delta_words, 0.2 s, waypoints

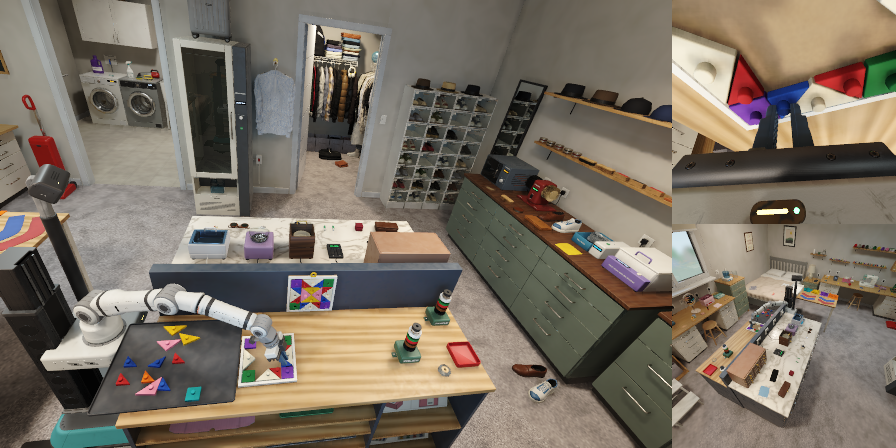R -68 1214 806, 45 89 -4, 10 -1 100, 14. Base. Camera 1255, 7 53 85, 99 -13 0

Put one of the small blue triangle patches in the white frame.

R right 1 down 4 close 14 B500500500
